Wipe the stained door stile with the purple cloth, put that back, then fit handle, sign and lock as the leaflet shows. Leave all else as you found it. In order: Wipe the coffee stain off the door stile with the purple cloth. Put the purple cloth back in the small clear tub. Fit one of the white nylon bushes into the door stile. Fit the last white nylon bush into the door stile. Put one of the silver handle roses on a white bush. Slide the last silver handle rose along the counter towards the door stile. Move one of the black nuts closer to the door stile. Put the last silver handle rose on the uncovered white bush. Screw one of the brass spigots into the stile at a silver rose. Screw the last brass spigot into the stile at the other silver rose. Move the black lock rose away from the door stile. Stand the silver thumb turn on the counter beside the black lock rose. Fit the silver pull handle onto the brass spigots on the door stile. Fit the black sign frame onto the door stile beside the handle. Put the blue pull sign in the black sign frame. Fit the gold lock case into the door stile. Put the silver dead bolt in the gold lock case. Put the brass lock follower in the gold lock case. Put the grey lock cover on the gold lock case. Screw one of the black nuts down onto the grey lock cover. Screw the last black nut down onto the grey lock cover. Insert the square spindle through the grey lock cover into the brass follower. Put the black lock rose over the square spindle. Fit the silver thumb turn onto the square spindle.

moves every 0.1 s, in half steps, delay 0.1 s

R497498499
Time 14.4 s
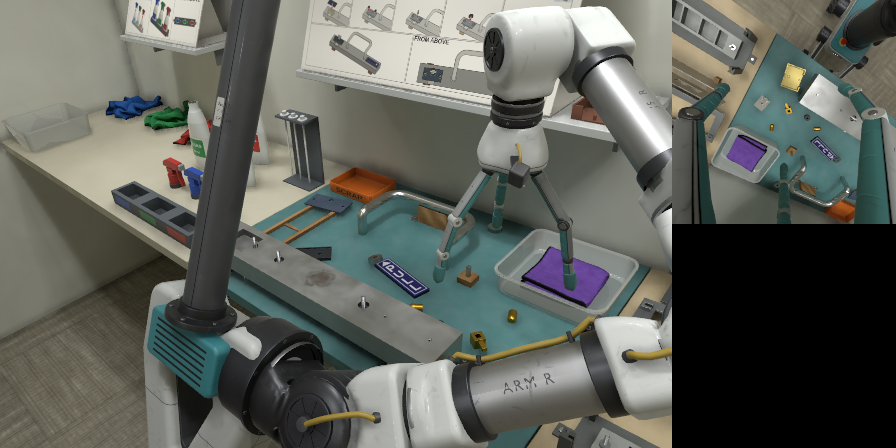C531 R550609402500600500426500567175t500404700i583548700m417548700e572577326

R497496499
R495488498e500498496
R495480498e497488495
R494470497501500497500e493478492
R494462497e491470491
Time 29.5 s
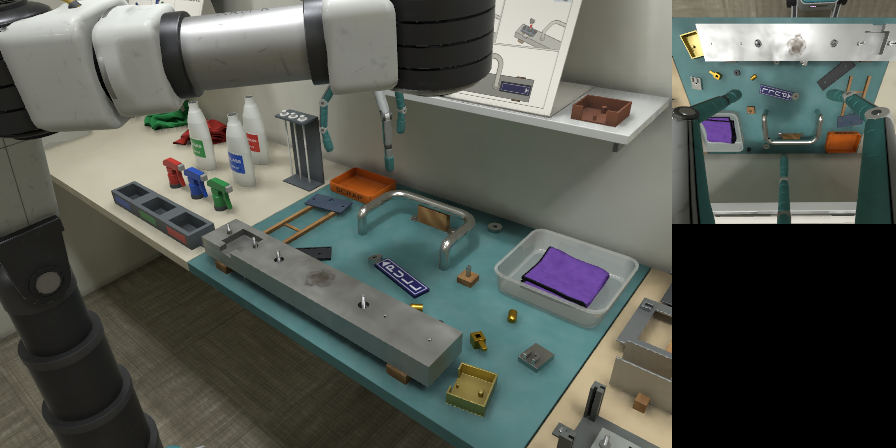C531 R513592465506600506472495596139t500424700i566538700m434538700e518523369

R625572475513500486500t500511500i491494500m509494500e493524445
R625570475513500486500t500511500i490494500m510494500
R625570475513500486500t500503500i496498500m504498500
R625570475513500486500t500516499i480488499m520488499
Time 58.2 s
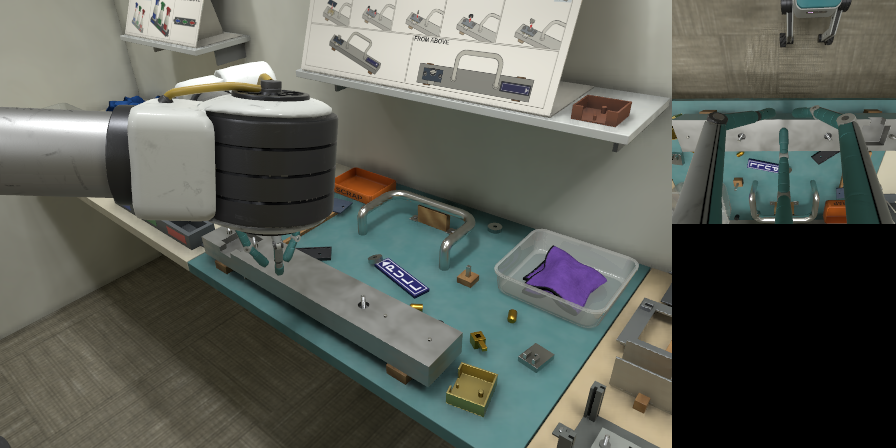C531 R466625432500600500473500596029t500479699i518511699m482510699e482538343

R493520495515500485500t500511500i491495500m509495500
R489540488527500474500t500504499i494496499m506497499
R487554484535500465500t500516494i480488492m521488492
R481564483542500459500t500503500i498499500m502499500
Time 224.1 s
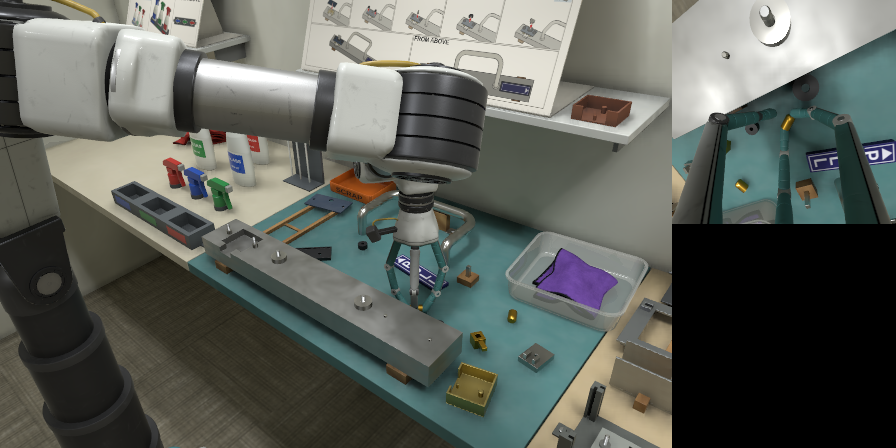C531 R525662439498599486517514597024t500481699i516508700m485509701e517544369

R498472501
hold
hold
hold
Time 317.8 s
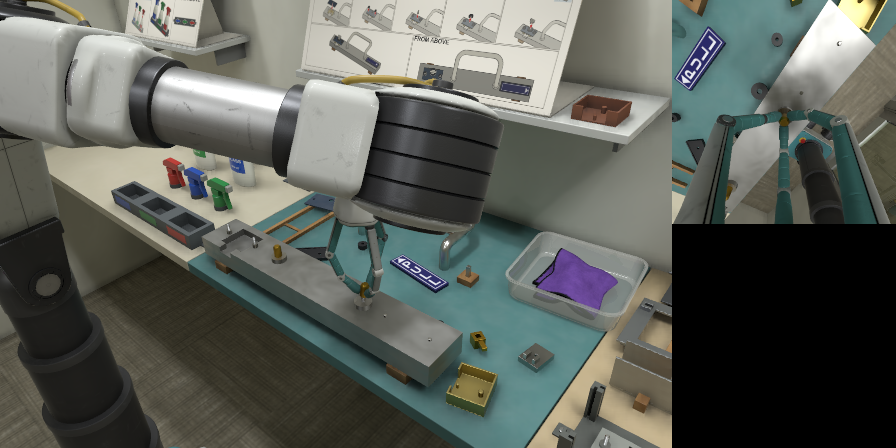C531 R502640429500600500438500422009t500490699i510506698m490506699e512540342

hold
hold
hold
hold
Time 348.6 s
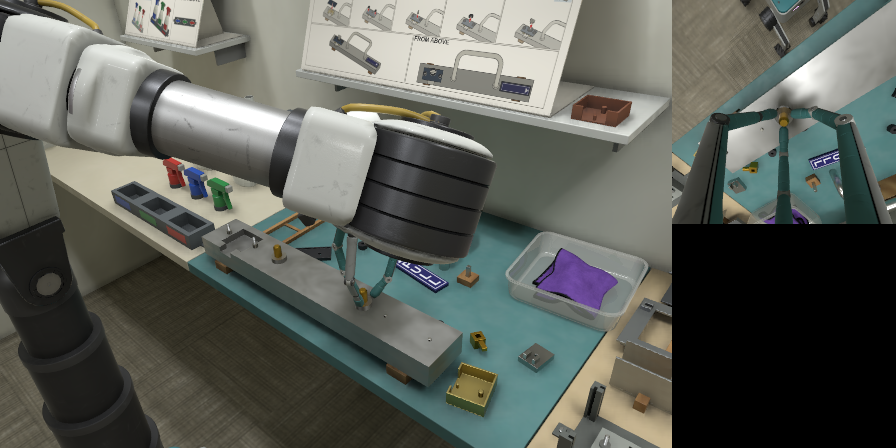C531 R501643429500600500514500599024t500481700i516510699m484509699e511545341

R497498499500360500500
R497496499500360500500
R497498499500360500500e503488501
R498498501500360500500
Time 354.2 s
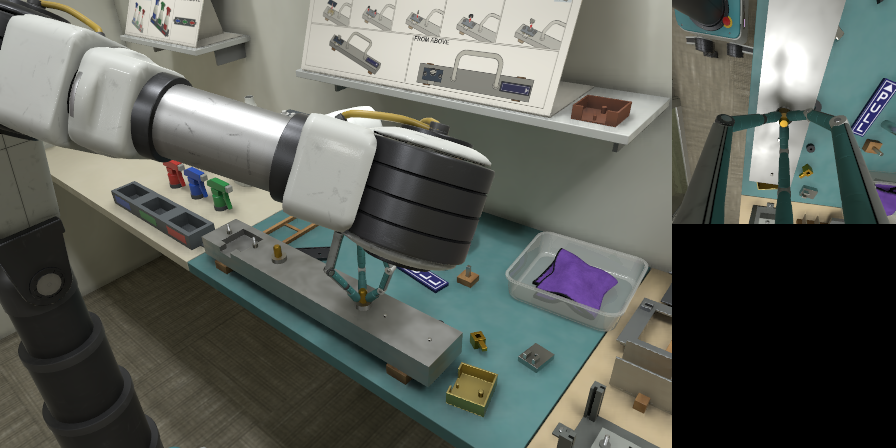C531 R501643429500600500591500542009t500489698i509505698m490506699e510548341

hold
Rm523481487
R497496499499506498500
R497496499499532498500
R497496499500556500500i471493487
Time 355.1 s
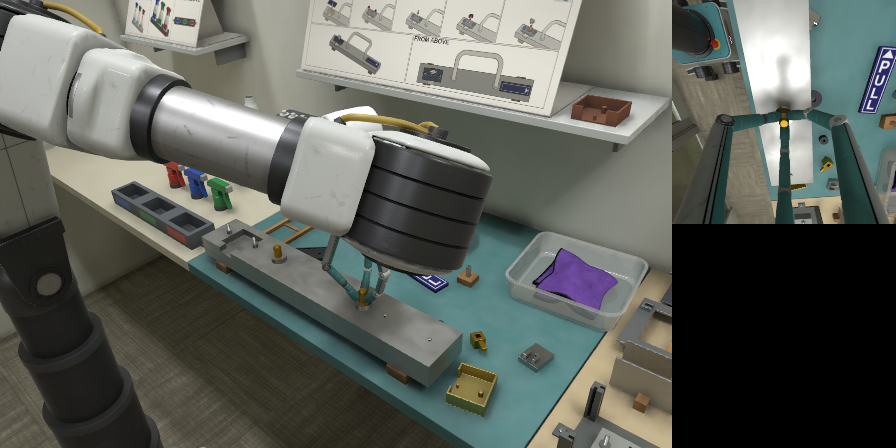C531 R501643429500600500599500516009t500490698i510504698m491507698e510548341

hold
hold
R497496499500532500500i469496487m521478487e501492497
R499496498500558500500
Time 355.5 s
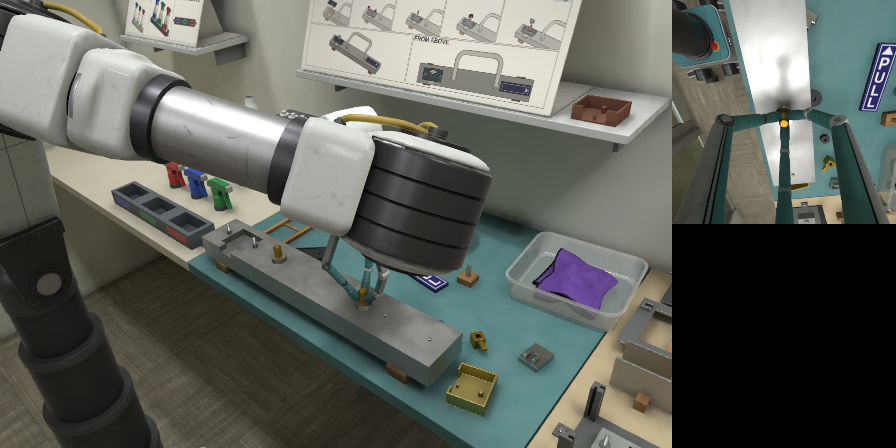C531 R501643429500600500599500511009t500490698i510504698m491507698e510548341

R499496498500556500500
R497496499500536500500i468497487m521477487
R497496499
Ri486487492m518477488
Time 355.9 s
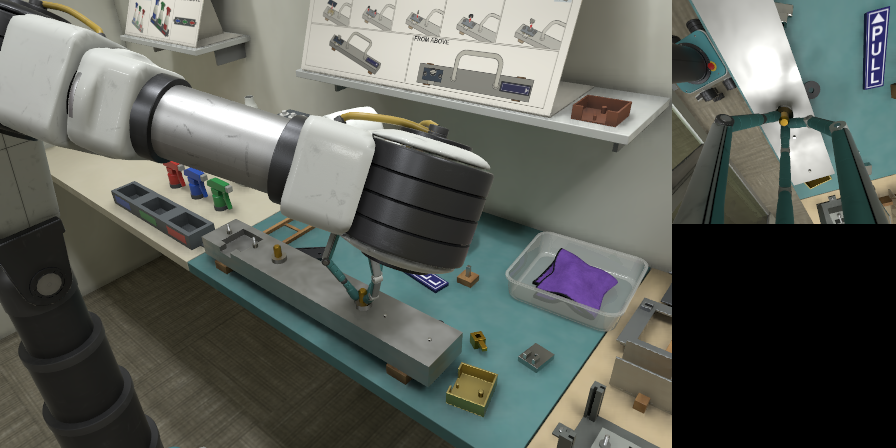C531 R501643428499600500599501486009t500491698i487508691m494494695e510548340

Rt500519493i499484497m521497492
Rt500515495i505488501m516502496
Rt500513496i503496502m510500497
Rt500503499i513502505m501505500
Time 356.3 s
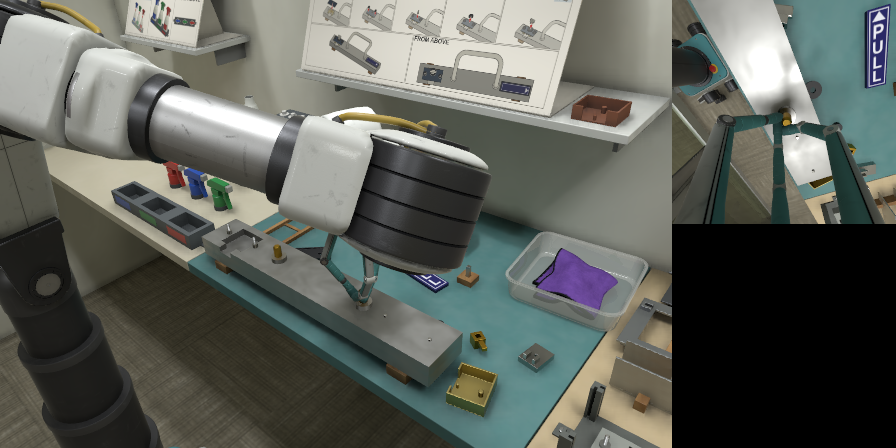C531 R500643428499600500599501486009t500493697i485506691m495491695e510548341

Rt500492501i523508507m491512503
Rt500489502i527510508m488514504
Rt500490502i528508508m490512504
Rt500495501i519497504m496509502
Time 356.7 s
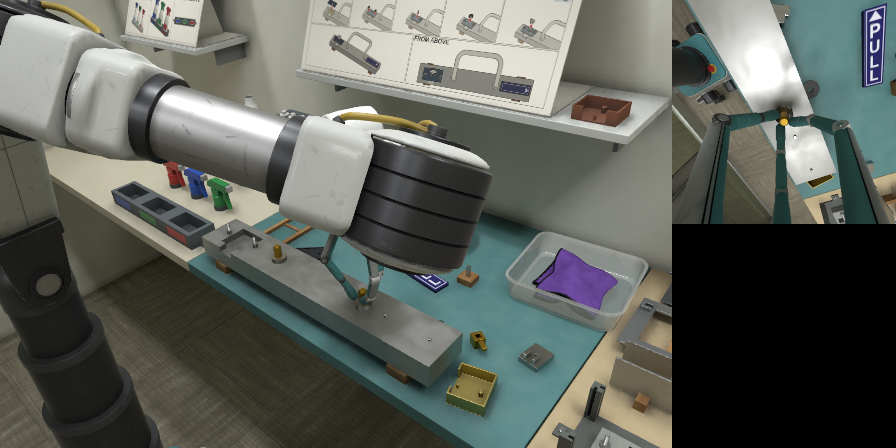C531 R501643429500600500599500485020t500483699i508514698m484503699e510548340

Rt500499500i507494501m501505501
Ri500495500
R496498500500474500500i496498499m501500500
R496498500500432500500
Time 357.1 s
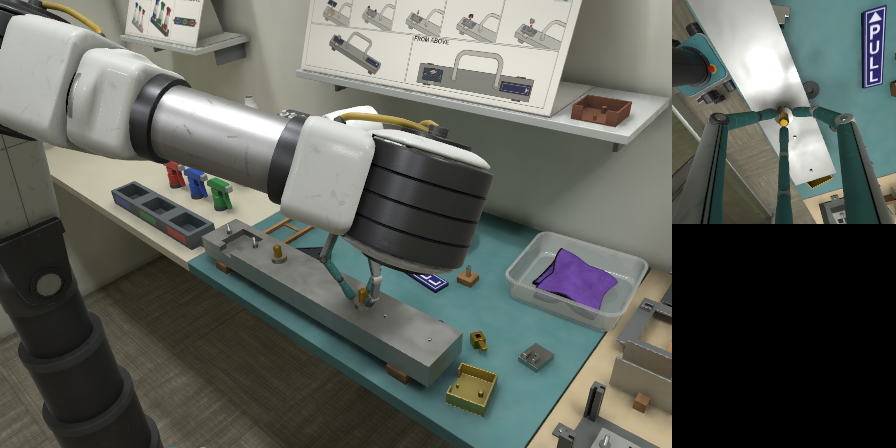C531 R501643429500600500599500488026t500480700i518510700m484510700e510548341

R498498501500392500500
R498498501500368500500
R498498501500360500500
R497498499500356500500e503486496
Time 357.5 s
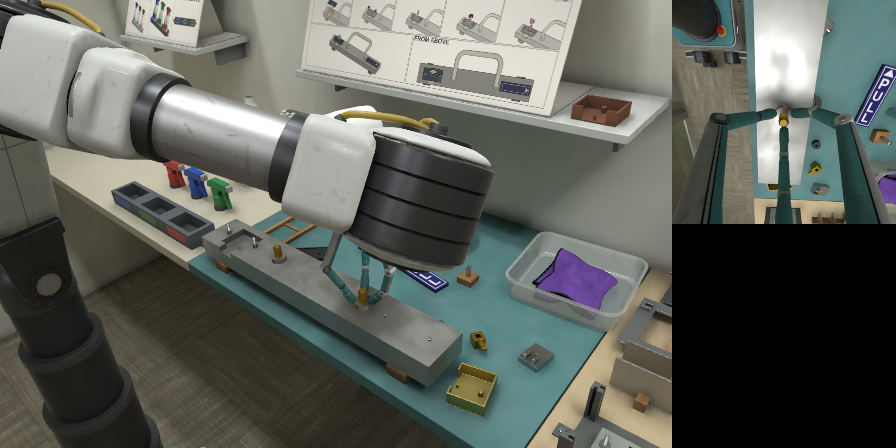C531 R501643429500600500590500543025t500480700i517509700m484509700e510548341

R497498499500380500500
R497496499500424500500
hold
hold
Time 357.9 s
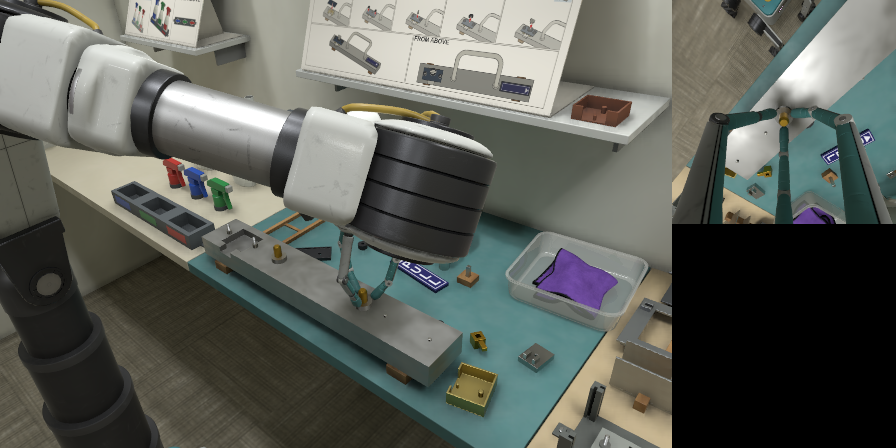C531 R501643429500600500549500587025t500480700i517509700m484509700e510546341

hold
hold
Rt500503500i497499500m503498500
Rt500506500i495497500m505497500
Ri495497500m505497500
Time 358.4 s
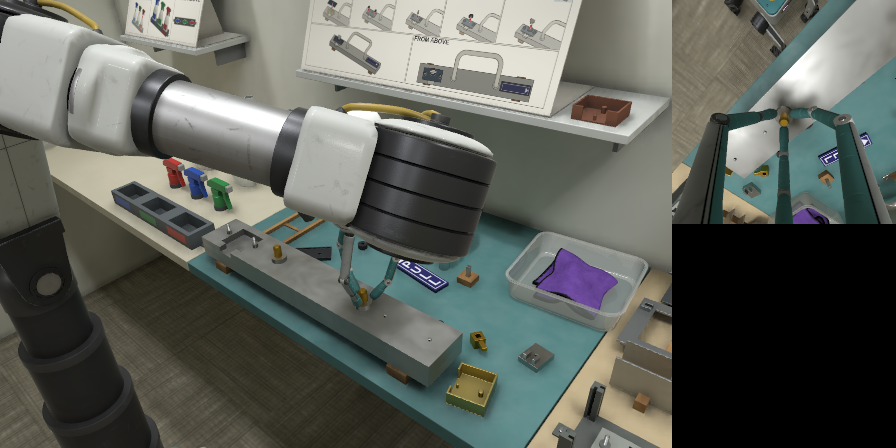C531 R501643429500600500547500588021t500482700i515509700m485508700e510546341

Rt500506500i495497500m505497500
Rt500504499i495497498m506497498
Rt500511496i486492494m515492494
R498498501502502499500t500517492i478487489m522487489
R498498501502522499500t500514494i481490491m519489491
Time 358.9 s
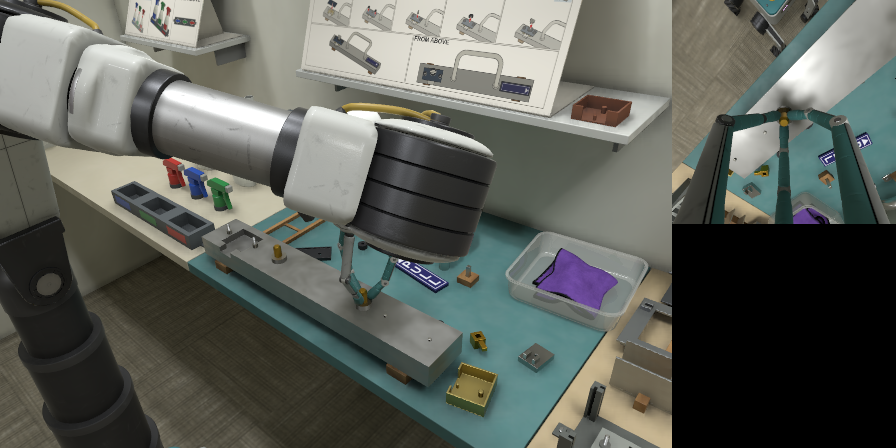C531 R501643429500600500547500588010t500489699i510505699m490506699e510546341

R498496501500546500500i482491492
R498496501500564500500t500518493i476488489m524486488
R498496501500568500500t500519493i474488488m525484487
R496496500499550498500t500520492i472489487
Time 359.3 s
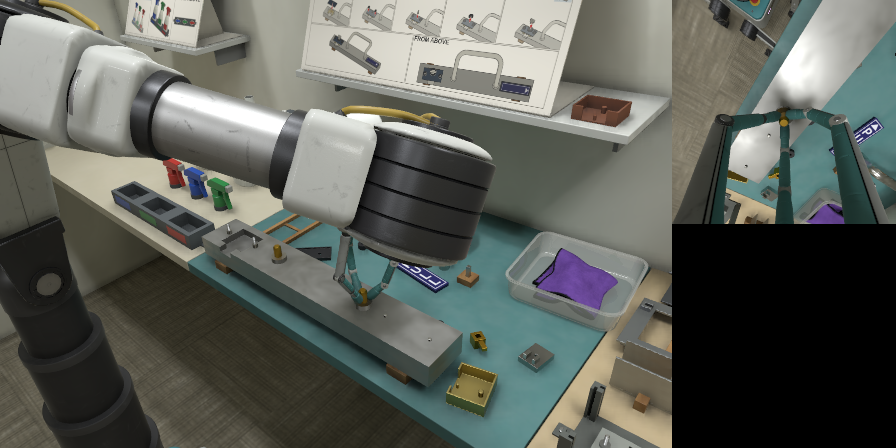C531 R501643429500600500567500574009t500489698i511503699m492507699e510547341

Ri471491487m523482487
R496496502i470493487m522480487
Ri469494487m521478487
hold
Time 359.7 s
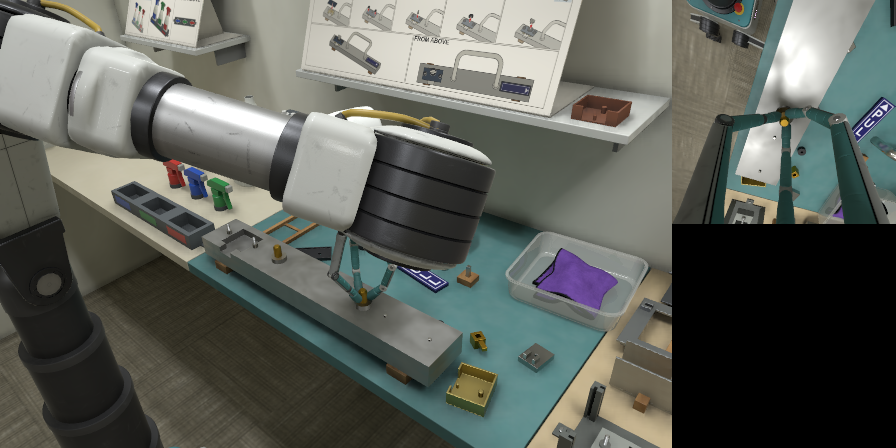C531 R501643429500600500579500562009t500489698i512502699m493508699e510547341

hold
Rt500510497i484497495m511488495
Rt500501500i500500501m501500500
Rt500499500i501500500m499501500
Rt500499500i501501500m499501500
Rt500499499i501501499m499501499
Rt500498499i502502499m498501499
Rt500490500i507506500m491503500
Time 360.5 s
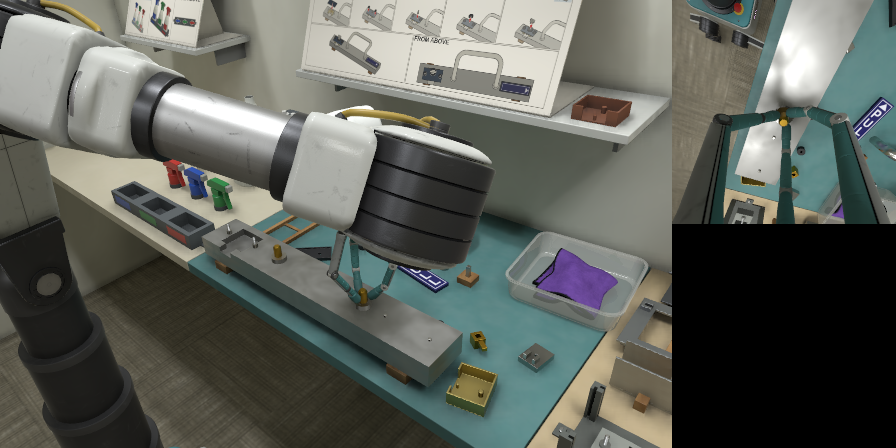C531 R501643429500600500579500562015t500486698i514503698m491510698e510547341

Rt500484501i511510501m485505501
Rt500486501i511510501m486505501
Rt500493501m491503501
Ri503503500m496501500
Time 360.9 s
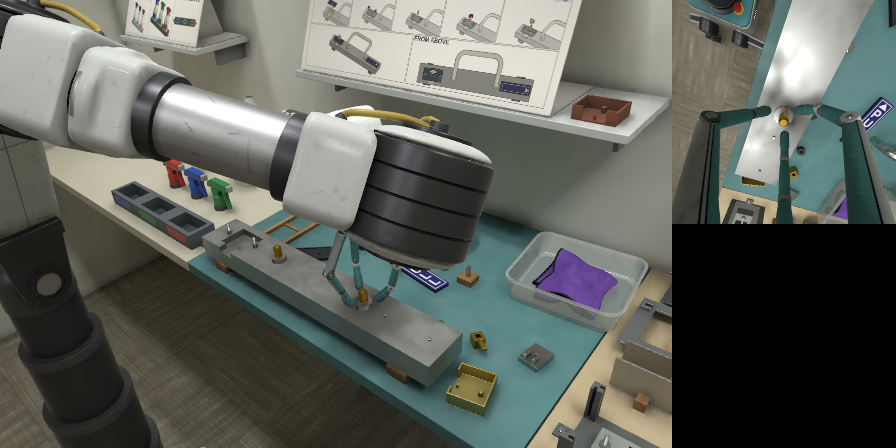C531 R501643429500600500579500562045t500470699i526513699m476515699e510547341

Ri501502500
Ri500501500
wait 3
R497496499
R497494499
R497482499
R496466500
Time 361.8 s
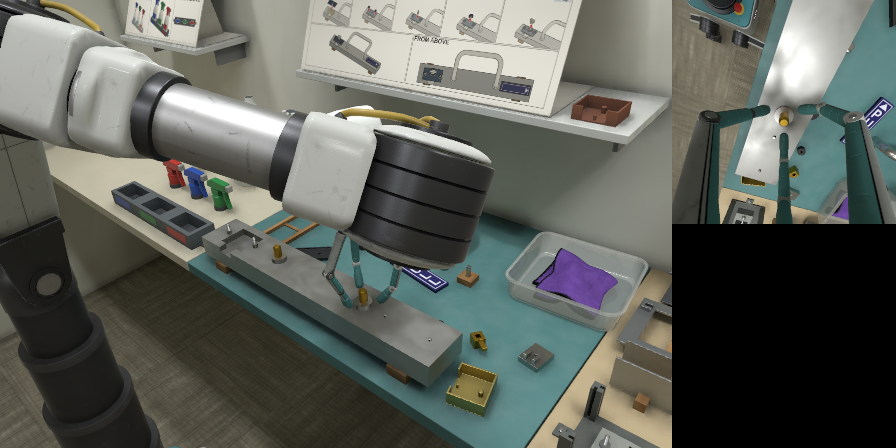C531 R501643429500600500579500562049t500469700i527515699m473515699e510547341

R501452515495496507500
R511446537481490519500e524490564
R518452563468484533500e535502622
R524466585459480543500
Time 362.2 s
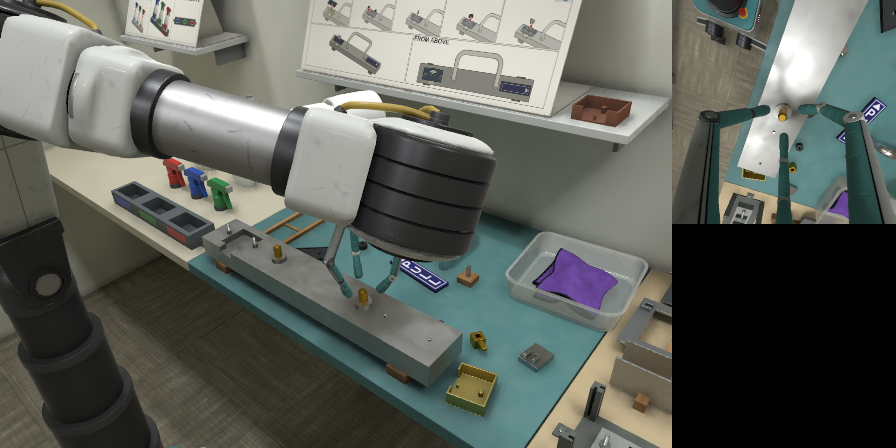C531 R502637430497600497578504563049t500469700i527515699m473515699e511546344

R516488580464480542500
R508512557475486530500
R500522530486492517500
R498518508
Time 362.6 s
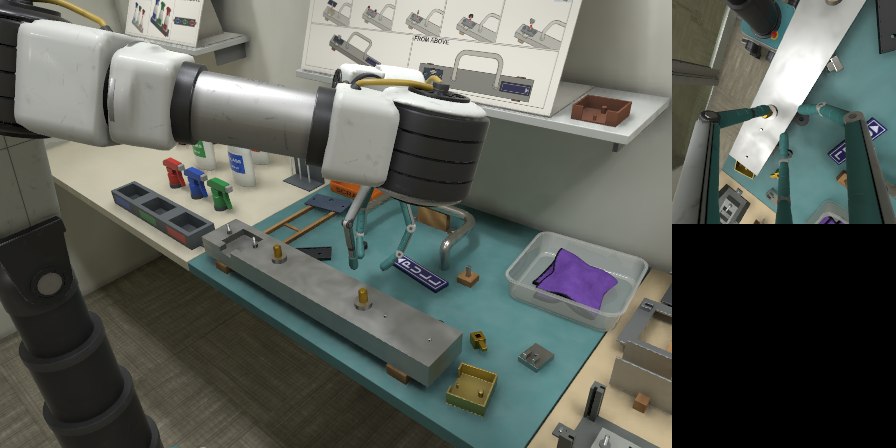C531 R504635442475594475566535567049t500469700i527515699m473515699e515550371

hold
hold
hold
hold
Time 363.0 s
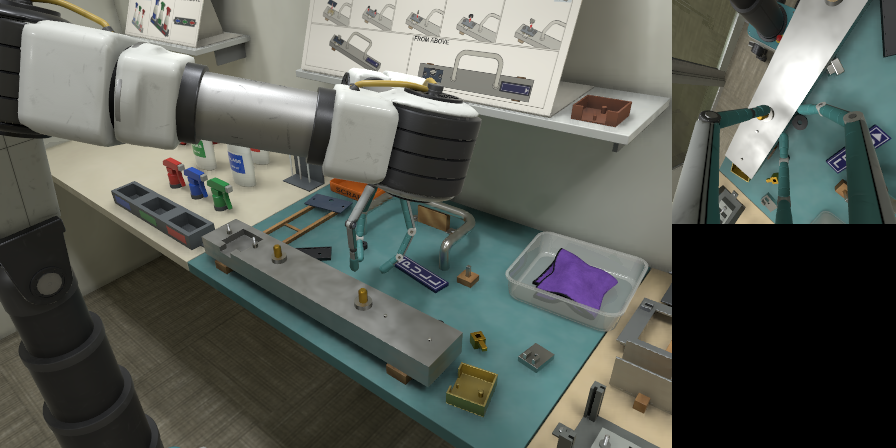C531 R504636442474593473564538567049t500469700i527515699m473515699e515550372

Rt500484500
Rt500475502
Rt500475501
Rt500475499
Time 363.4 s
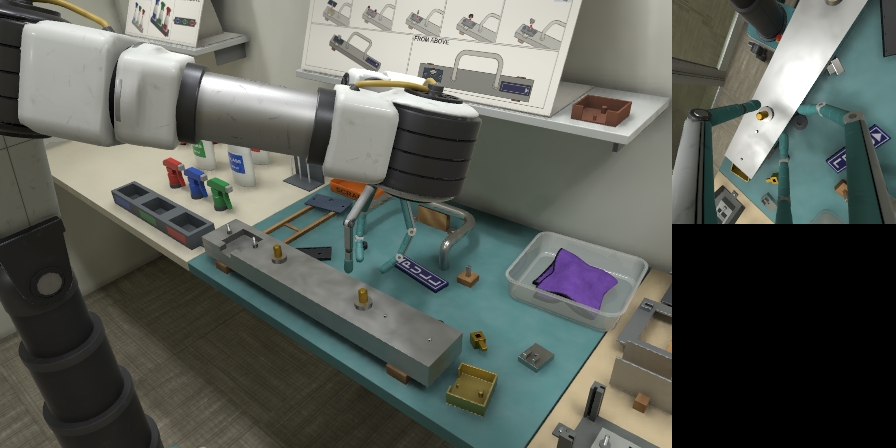C531 R504637442474593473564537567065t500445701i527515699m473515699e515550372

Rt500475497
Rt500475496
Rt500475494
Rt500476493
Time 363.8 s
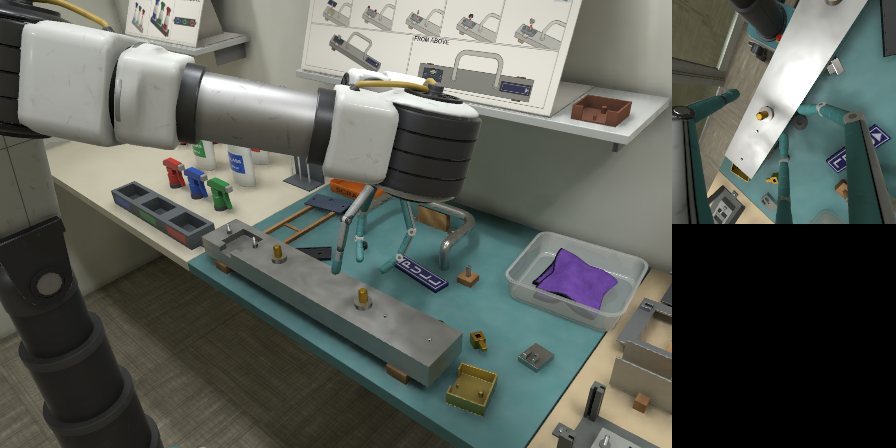C531 R504637442474593473564537567087t500411696i527515699m473515699e515550372

Rt500481494
Rt500486496
Rt500490497
Rt500491497
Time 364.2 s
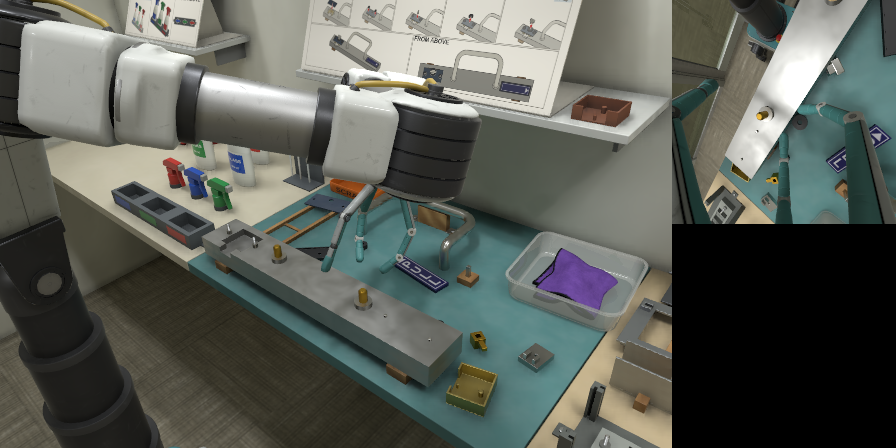C531 R504637442474593473564537567102t500390690i527515699m473515699e515550372

Rt500491497
Rt500491497
R501506497t500497499
R505522493t500496498
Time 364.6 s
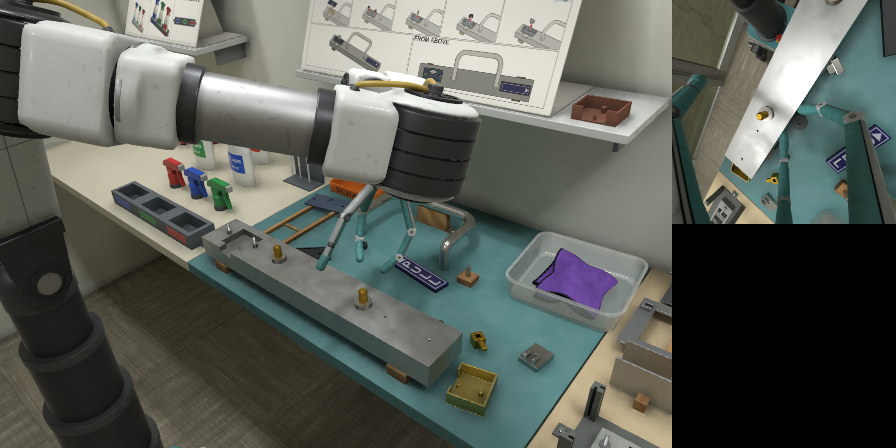C531 R504637442474593473564537567110t500378686i527515699m473515699e515550372

R511542487t500496498
R517556481
R516562480t500497499
R514562483t500497498
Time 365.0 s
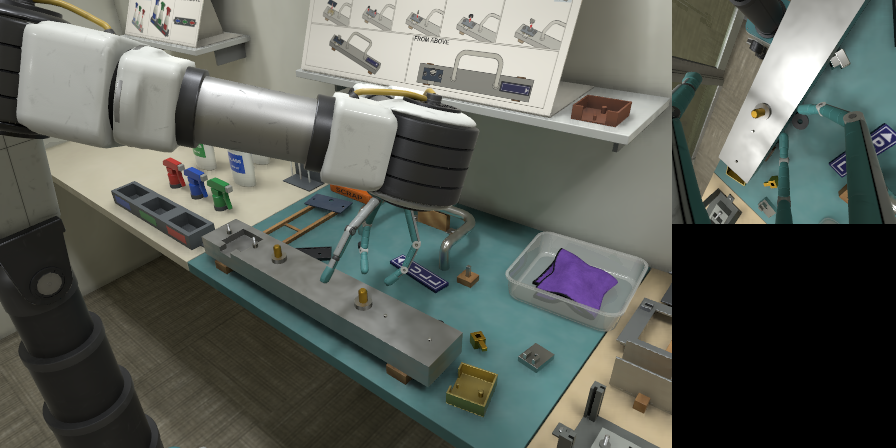C531 R507645440474593473564538567113t500373684i527515699m473515699e514553371

R509556488t500496498
R503550494t500496498
R501544497
R497542499t500496498e496514509
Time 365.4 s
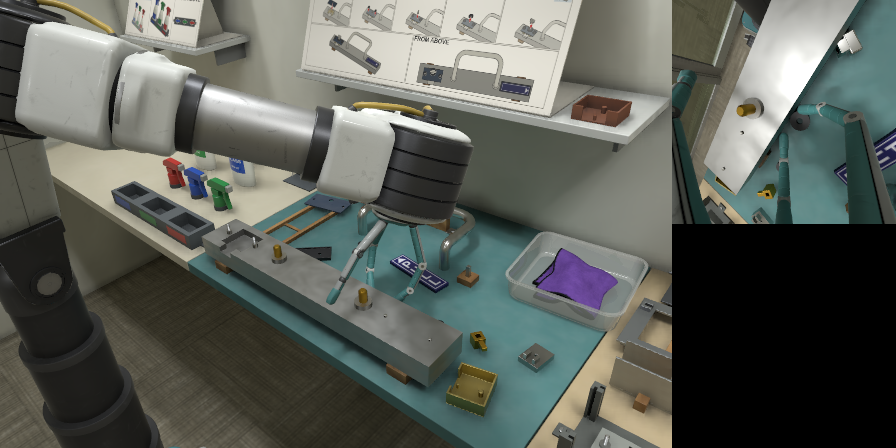C531 R508654438474593473564538567116t500369681i527515699m473515699e513557372

R497540499t500496497
R497538499t500495497
R497530499
Rt500498499
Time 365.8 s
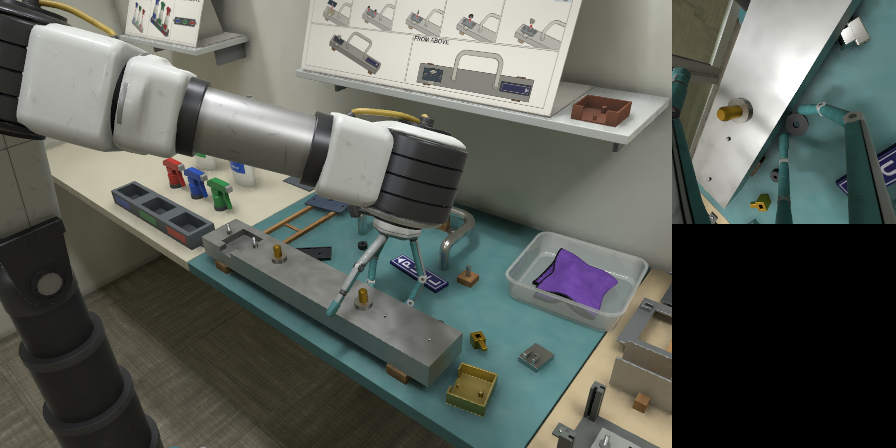C531 R508661438474593473564538567120t500363678i527515699m473515699e513559373

R497506499
Ri500502501m499502501
Ri500503501m499503501
Ri500505501m498505501
Ri500506502m498506502
Ri500507501m499507501
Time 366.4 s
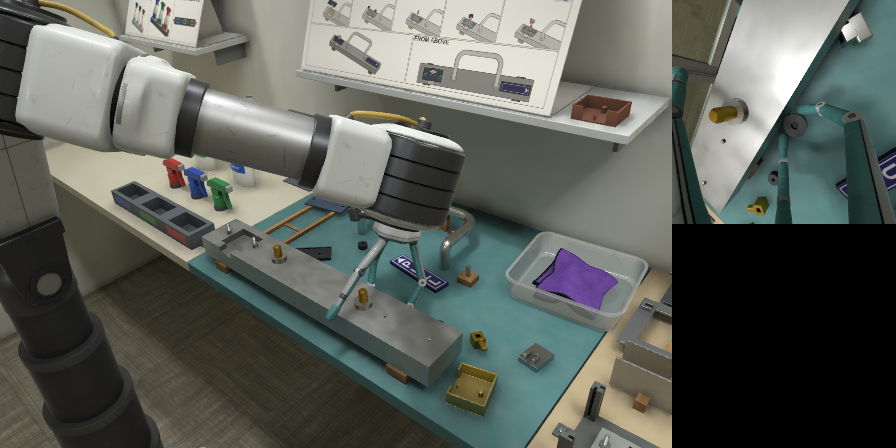C531 R508661438474593473564537567119t500362677i527514699m473514699e512560374

Ri501507501m499507501
R499502498
R499500498
hold
R498500501
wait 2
Ri496495500m504495500
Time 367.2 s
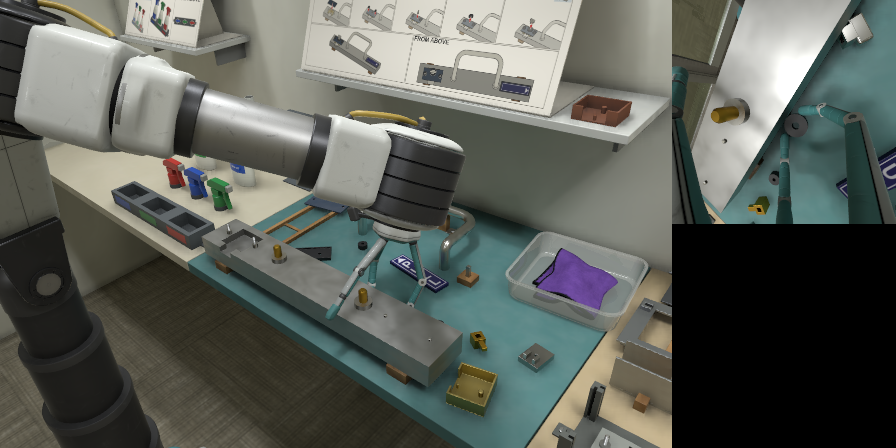C531 R508661438474593473564537567121t500362677i526517700m473517700e512559373

R497500499
hold
Rm501499501
Ri499500501
Ri497497500m503497500
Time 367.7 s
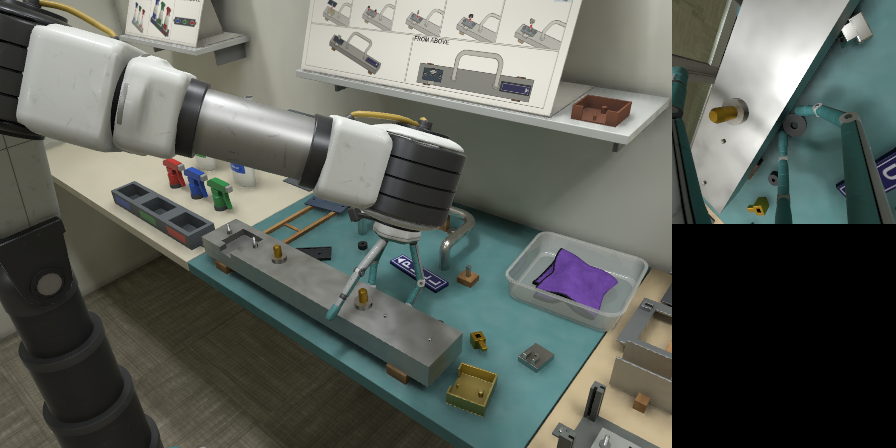C531 R508661438474593473564537567114t500362677i523512700m477512700e512560373

hold
hold
Ri497499500m503499500
Ri497499500m503499500
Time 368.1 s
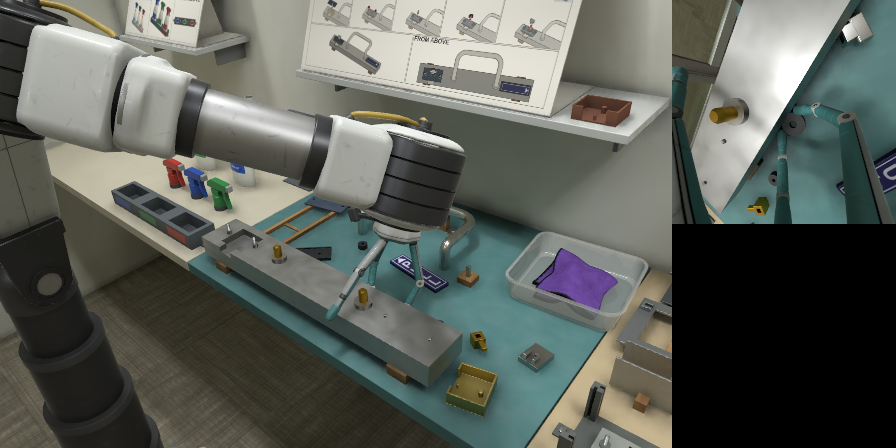C531 R508661438474593473564537567112t500362677i523510700m477510700e512560373

Ri497498500m503498500
hold
hold
R510498501
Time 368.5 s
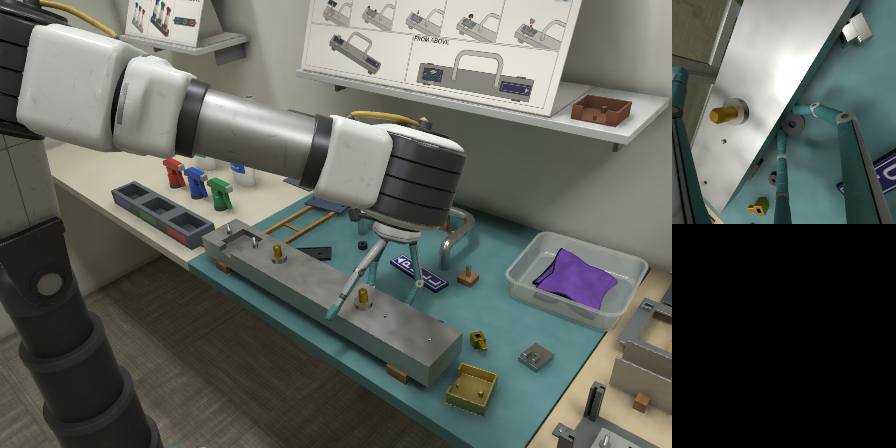C531 R508661438474593473564537567111t500362677i523509701m477509701e512560373

R522498502
R533498502i496499500m503498500
R538496502i496498500
R538496502
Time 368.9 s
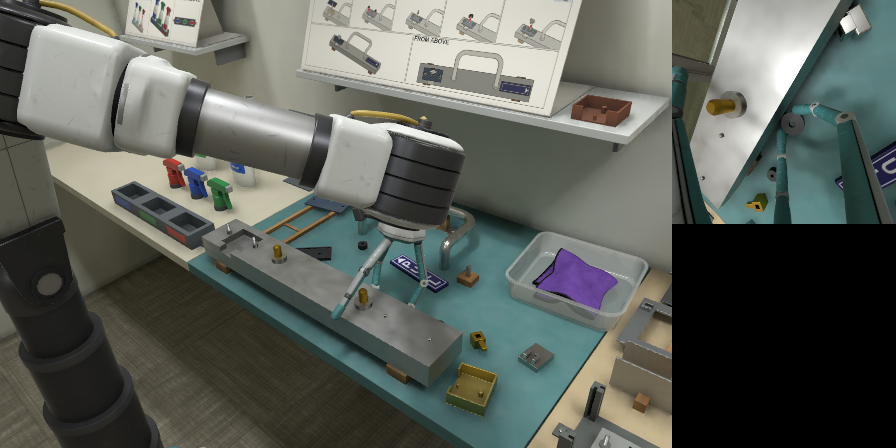C531 R512661439474593473564537567111t500362677i522508701m477508701e513559375

R538496502i497499500m504500500
R538498502
R539498504
R539498504
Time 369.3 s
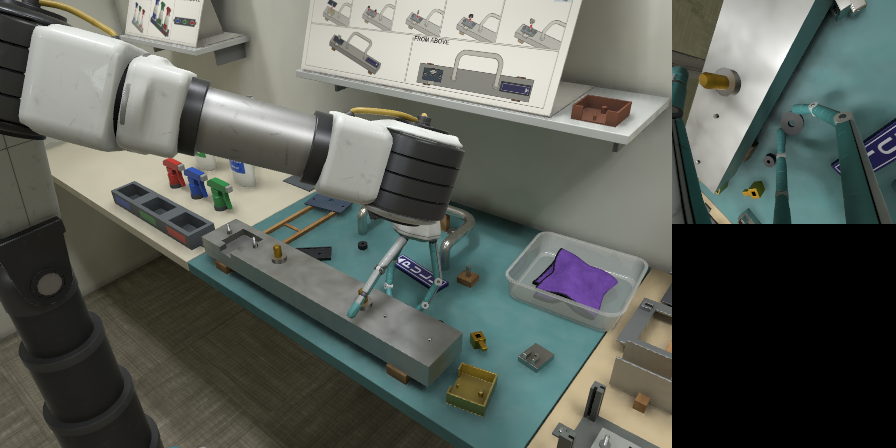C531 R518661439474593473564538567111t500362677i523507702m477508702e513559376

R540498503
R539498501
R538496502
R535496501
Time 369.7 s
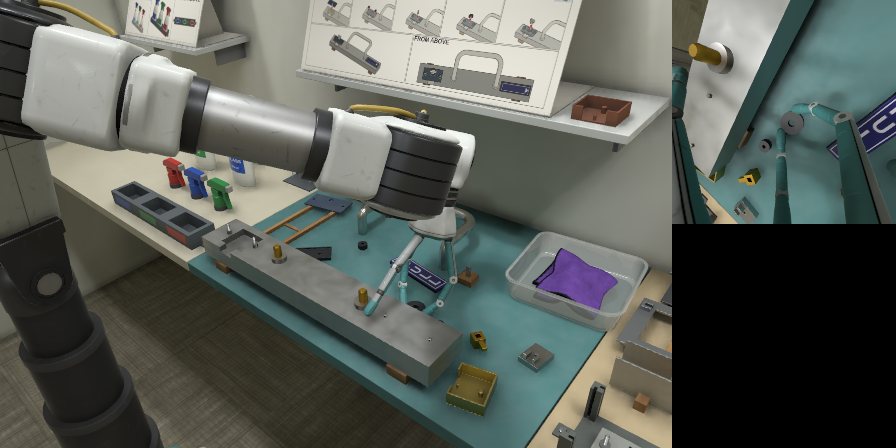C531 R526661439474593473564538567110t500362677i523507702m478507702e512559380

R533496502
hold
hold
R500488500
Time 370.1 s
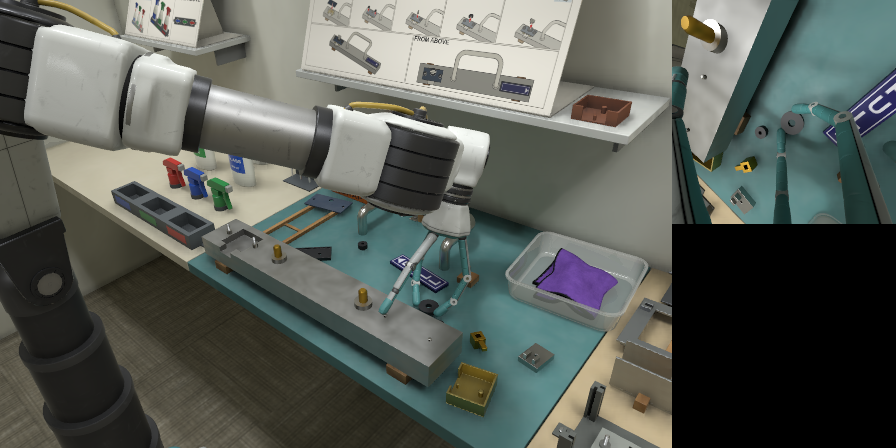C531 R531661440474593473564538567111t500362677i523507702m478507702e512559382

R496476500
R498460501506500494500e509476475
R499446503512500489500
R505438504518500483500
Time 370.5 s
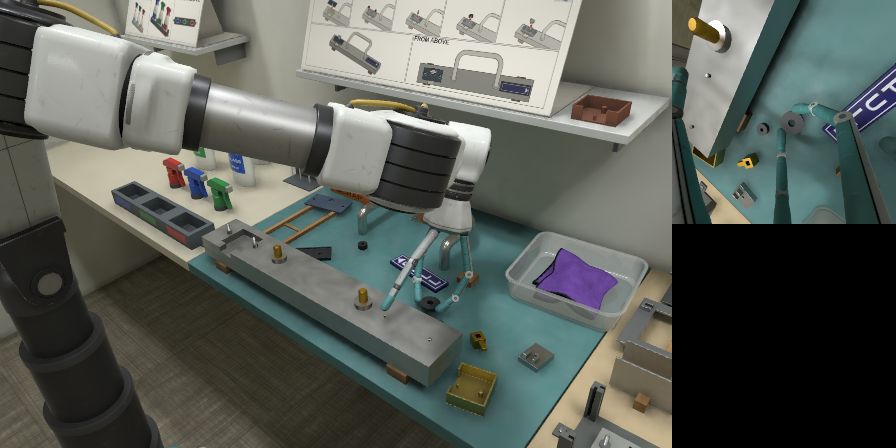C531 R531658440475594474565535567111t500362677i523507702m478508702e514556378

R506434506523500479500
R507436508523500479500
R504442507519500481500
R503456505516500487500
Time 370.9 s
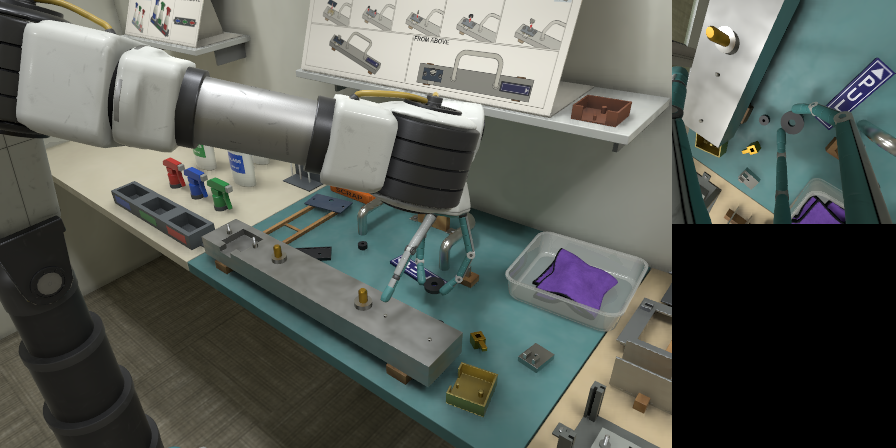C531 R533649442485598484568522570111t500362677i523507702m478508702e515552369

R500470504511500492500
hold
R498492501
hold
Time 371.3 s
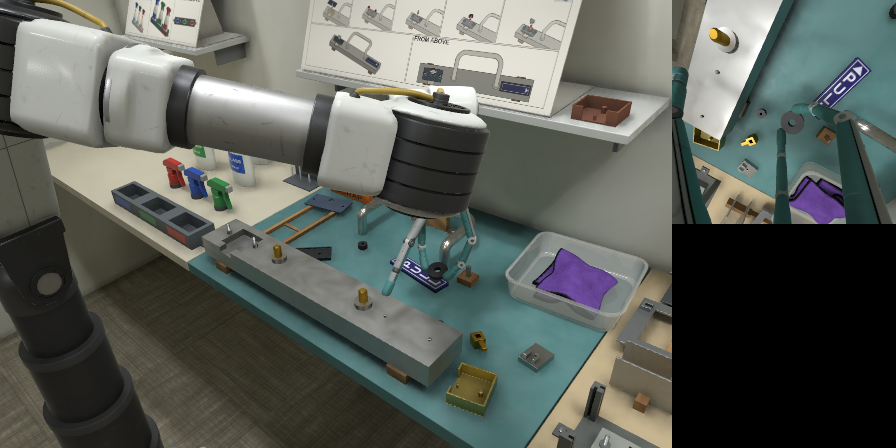C531 R534643443492599492569512572111t500362677i523507702m478508702e515549363

hold
hold
Rt500514510i510506500m490506500
R497496499499500498500t500522515i514508500m486508500
Rt500522513i514508499m486508499
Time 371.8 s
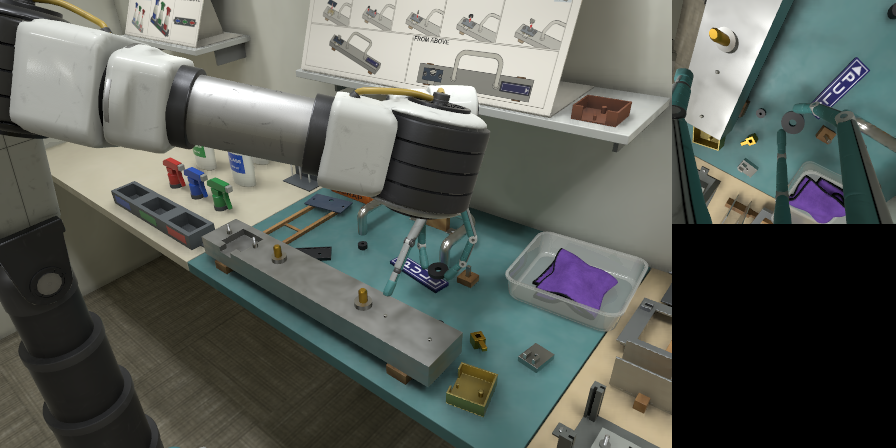C531 R534643443492599492569512572114t500376687i531512702m470513702e515549363

Rt500522511i500503499m500503499
Rt500525511i493500499m506500499
Rt500525509i492499499m508499499
Rt500525508i495500499
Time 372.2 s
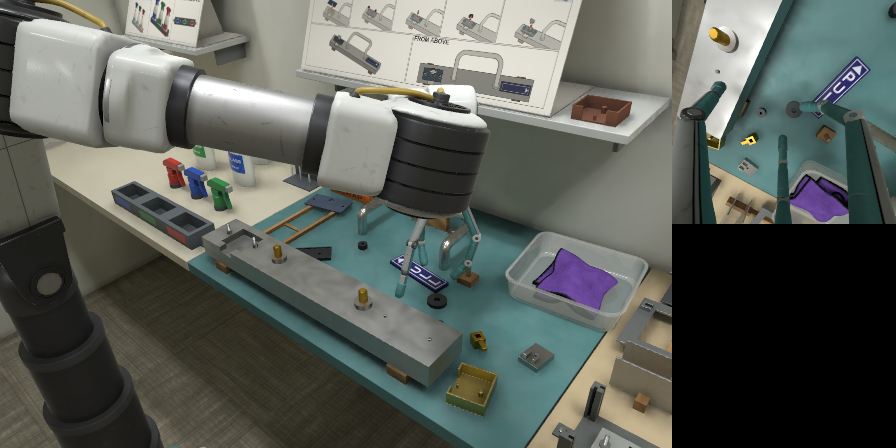C531 R534643443492599492569512572097t500404701i530515701m470516701e515549363

Rt500524505m502500499
Rt500520503
Rt500514501
Rt500511500
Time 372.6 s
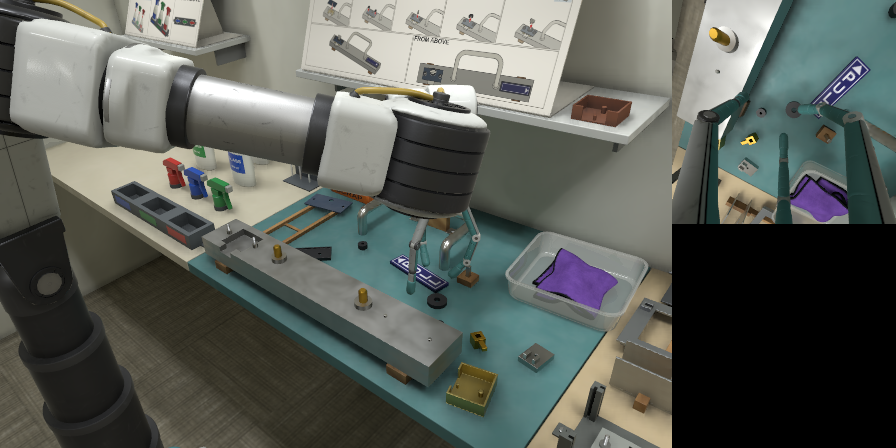C531 R534643443492599491569512572073t500434707i527515700m473515700e515549363

Rt500510499
Rt500509499
Rt500509498
R490492503501502502500t500472493i497499500m503499500
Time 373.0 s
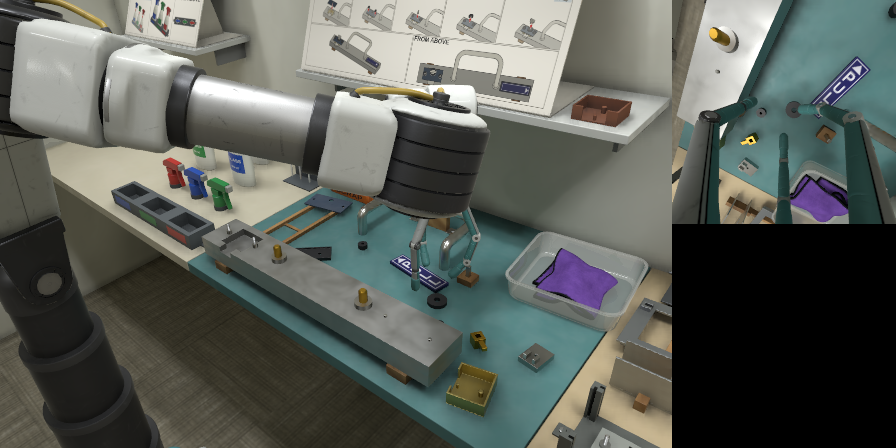C531 R534643443492599491569512572063t500449706i527515700m473515700e515549363

R481480511498506505500t500475494
R457476526496514514500t500488495
R426480545490526524500t500507499
R401490561486534533500t500510500e501514568
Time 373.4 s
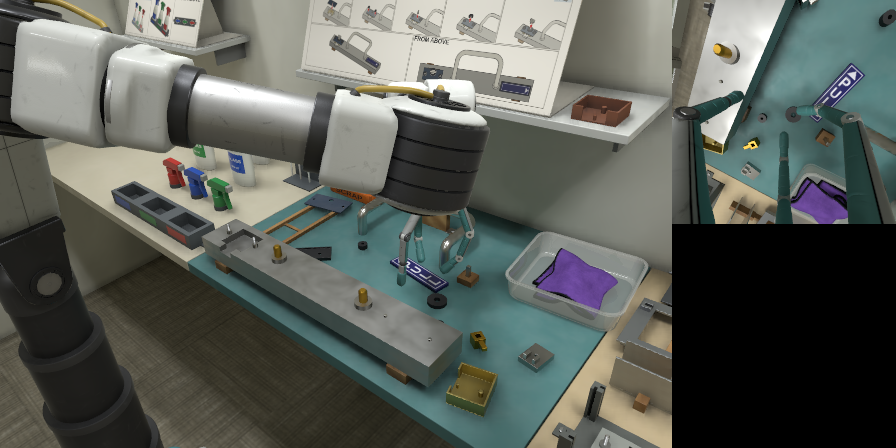C531 R528641446485598491573517567072t500430700i524515700m475514700e515550366

R385498569482540537500t500511500e498520583
R378500573480542538500t500511500e493524588
R375500572476540540500t500511500e487530589
R375502572475540538500t500511500e483534589
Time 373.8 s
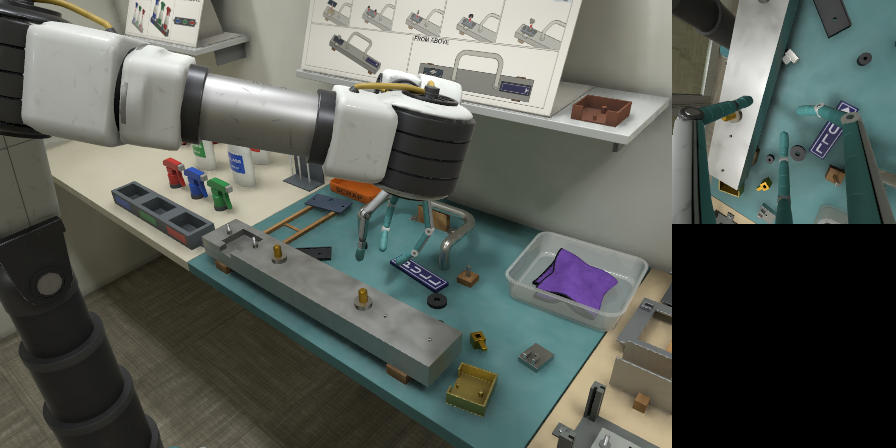C531 R508641457462591486580540546062t500444700i524515700m476514700e514553380

R379506571473538538500t500511500e478536589
R398518560476530531500t500512500
R429532541483520523500t500512500
R460534519t500512500
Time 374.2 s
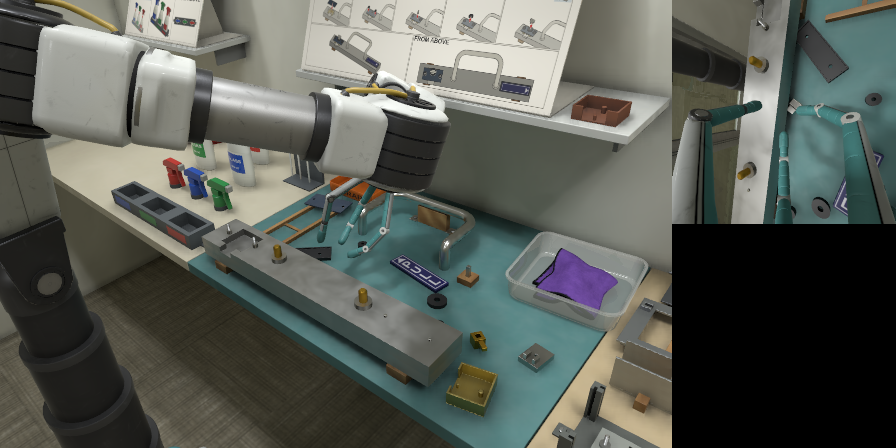C531 R491642467444581483577558526053t500457700i524514700m476514700e512557391

R482524505t500512500
R494510501500502500500t500508498i489493497m511494497
R497502499t500502500i500500499m500500499
Rt500501500i503501500m497501500
